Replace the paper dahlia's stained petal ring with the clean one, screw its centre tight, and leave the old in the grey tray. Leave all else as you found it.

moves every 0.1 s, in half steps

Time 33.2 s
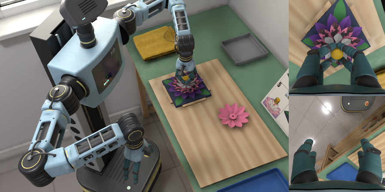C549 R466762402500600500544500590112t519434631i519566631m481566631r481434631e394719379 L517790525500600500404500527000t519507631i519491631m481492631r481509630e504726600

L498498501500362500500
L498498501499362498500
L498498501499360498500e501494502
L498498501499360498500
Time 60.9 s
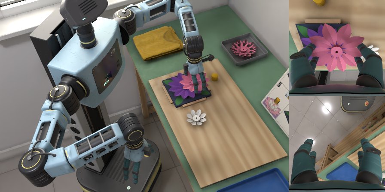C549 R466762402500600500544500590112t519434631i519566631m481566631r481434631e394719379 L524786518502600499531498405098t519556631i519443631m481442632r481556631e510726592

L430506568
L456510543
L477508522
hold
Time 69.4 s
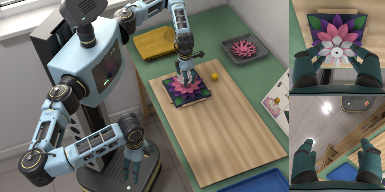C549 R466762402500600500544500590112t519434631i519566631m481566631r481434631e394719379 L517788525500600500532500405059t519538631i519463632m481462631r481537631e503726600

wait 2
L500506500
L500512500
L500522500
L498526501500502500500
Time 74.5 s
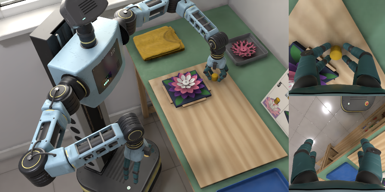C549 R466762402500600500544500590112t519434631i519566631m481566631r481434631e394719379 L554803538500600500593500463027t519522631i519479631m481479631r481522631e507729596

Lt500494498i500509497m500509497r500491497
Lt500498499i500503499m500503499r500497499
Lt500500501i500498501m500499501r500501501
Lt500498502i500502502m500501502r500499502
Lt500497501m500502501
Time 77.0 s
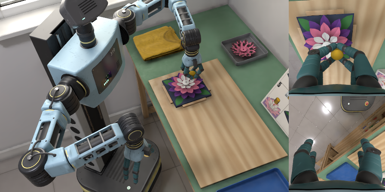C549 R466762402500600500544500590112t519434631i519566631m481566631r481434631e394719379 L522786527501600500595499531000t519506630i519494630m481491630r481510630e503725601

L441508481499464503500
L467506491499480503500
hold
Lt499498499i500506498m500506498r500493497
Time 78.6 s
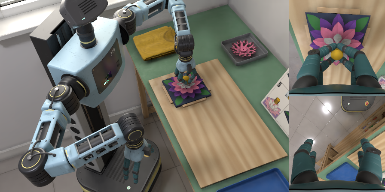C549 R466762402500600500544500590112t519434631i519566631m481566631r481434631e394719379 L517791525500600500596500529000t519507630i519493630m481491630r481510630e504726600

L498502501500632500500t500496499i500507497m500507497r500491497
L498500501500646500500t500496498i500509496m500509496r500490496
L498500501500650500500t500495498i500510495m500510496r500489495
L498500501500652500500e502496499
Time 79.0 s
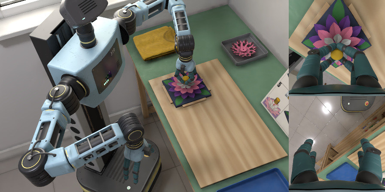C549 R466762402500600500544500590112t519434631i519566631m481566631r481434631e394719379 L517791525500600500586500449000t519506629i519493630m481492630r481510630e504727600

L498500501499652498500
L498500501499654498500
L498500501500652500500
L498500501500652500500
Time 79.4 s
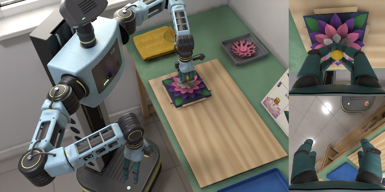C549 R466762402500600500544500590112t519434631i519566631m481566631r481434631e394719379 L517791525500600500516500401000t520506629i519493630m481493629r481509630e504726600

L498500501500652500500e502494499
L498500501500652500500
L498500501500652500500
L497500499500652500500
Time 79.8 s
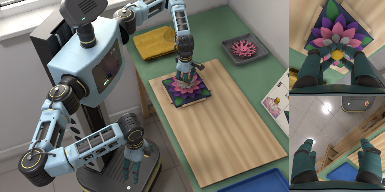C549 R466762402500600500544500590112t519434631i519566631m481566631r481434631e394719379 L517791525500600500434500425000t520506629i519493630m481493629r481509630e504726600

L498500501500654500500
L498500501500654500500
L498500501500652500500
L498500501500652500500e502496499
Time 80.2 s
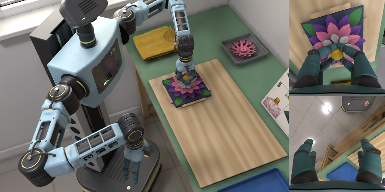C549 R466762402500600500544500590112t519434631i519566631m481566631r481434631e394719379 L517791525500600500400500503000t520506629i519493630m481493629r481509630e504726600

L498500501500652500500
L498500501500652500500
L498500501500652500500
L498500501500644500500
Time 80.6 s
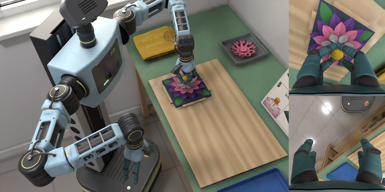C549 R466762402500600500544500590112t519434631i519566631m481566631r481434631e394719379 L517791525500600499438501578000t520506629i519493630m481493629r481509630e504726600

L498500501502604499500
hold
L499500503
L499500503500506500500
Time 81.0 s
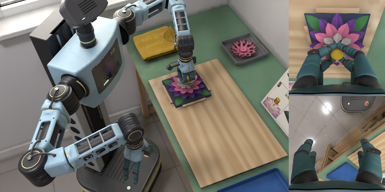C549 R466762402500600500544500590112t519434631i519566631m481566631r481434631e394719379 L517791525500600500468500595000t520506629i519493630m481493629r481509630e504726600

hold
hold
hold
L499500503500496500500t499497499i500509496m500507497r500491496
L499500503500494500500t499503500i500501498m500500499r500498498
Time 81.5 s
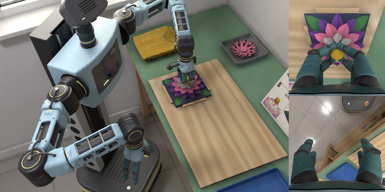C549 R466762402500600500544500590112t519434631i519566631m481566631r481434631e394719379 L517791525500600500468500595000t520506629i519493630m481493629r481509630e504726600

L499500503500488500500t499510501i500492500m500492501r500506500
L498500501500478500500t499512501i500489501m500490501r500509501
L498500501500440500500t499511502i500488502m500489502r500510502e504492498
L498500501500398500500i500491501m500492501
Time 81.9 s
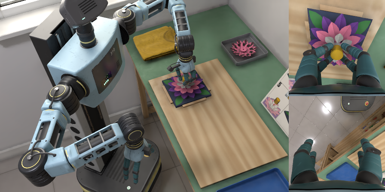C549 R466762402500600500544500590112t519434631i519566631m481566631r481434631e394719379 L517791525500600500449500586019t519518631i519483631m481483631r481517631e504726600

L498500501500366500500t500501501i500497501m500497501r500503501
L498498501500354500500r500500501
L498498501499350498500t500499500i500502500m500501500r500499500
L498498501499348498500
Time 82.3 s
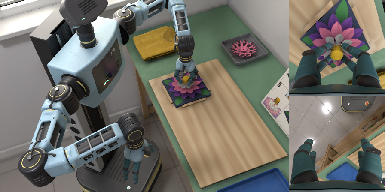C549 R466762402500600500544500590112t519434631i519566631m481566631r481434631e394719379 L517791525500600500402500521021t519518631i519481631m481481631r481518632e504725600

L498500501500348500500
L498500501500348500500
L498500501500348500500e502500499
L498498501500346500500
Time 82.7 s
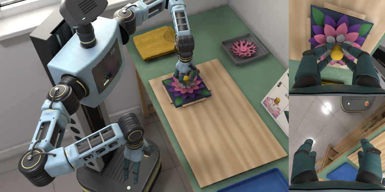C549 R466762402500600500544500590112t519434631i519566631m481566631r481434631e394719379 L517791525500600500422500438020t519518631i519482631m481482631r481518631e504726600

L498498501500346500500
L498498501500348500500
L498500501500348500500
L498500501500348500500e502496499
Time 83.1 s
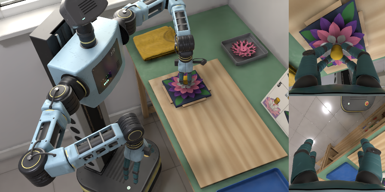C549 R466762402500600500544500590112t519434631i519566631m481566631r481434631e394719379 L517791525500600500498500400020t519518631i519482631m481482631r481518631e504726600

L498500501500348500500
L498498501500348500500
L498500501502348499500
L499500503502346499500
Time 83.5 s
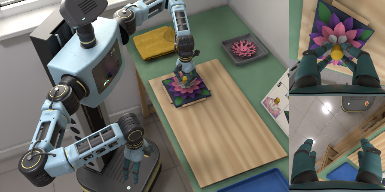C549 R466762402500600500544500590112t519434631i519566631m481566631r481434631e394719379 L517791525500600500576500435020t519518631i519482631m481482631r481518631e504726600

L500500500500346500500
L498500501500348500500
L498498501500348500500e502498499
L498498501500348500500
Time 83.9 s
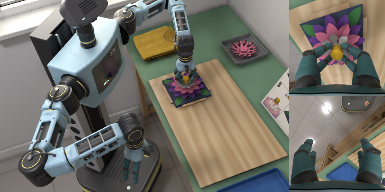C549 R466762402500600500544500590112t519434631i519566631m481566631r481434631e394719379 L517791525500600500599500517020t519518631i519482631m481482631r481518631e504727600

L498500501500348500500
L498500501500348500500
L498500501500348500500
L498498501500354500500
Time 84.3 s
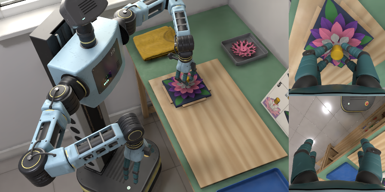C549 R466762402500600500544500590112t519434631i519566631m481566631r481434631e394719379 L517791525500600500550500587020t519518631i519482631m481482631r481518631e504727600

L498500501500396500500
L499498503500442500500
L499500503
hold
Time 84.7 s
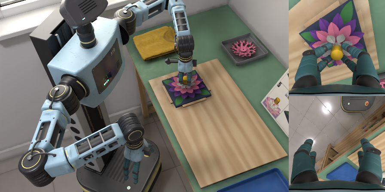C549 R466762402500600500544500590112t519434631i519566631m481566631r481434631e394719379 L517791525500600500517500599020t519518631i519482631m481482631r481518631e504727600

hold
hold
Lt500494500i500505500m500505500r500494500
hold
Lt500494500i500505500m500505500
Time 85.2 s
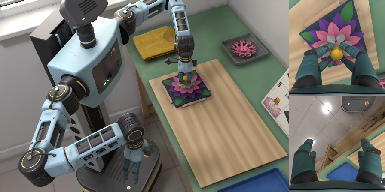C549 R466762402500600500544500590112t519434631i519566631m481566631r481434631e394719379 L517791525500600500517500599011t519513631i519486631m481485631r481514631e504727600

Lt500494500i500505500m500505500r500494500
Lt500494500i500505500m500505500r500494500
Lt500499500i500505500m500505500r500494500
Lt500496498i500505498m500505498r500495498
Lt500492496i500512494m500512494r500488494
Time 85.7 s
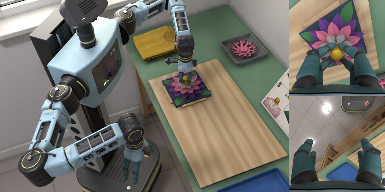C549 R466762402500600500544500590112t519434631i519566631m481566631r481434631e394719379 L517791525500600500517500599005t519510632i519489632m481489632r481510632e504727600

Lt500490495i500514493m500514493r500486492
Lr500487493
L498498501500528500500t499492497r500487494e503490501
L498496501500574500500
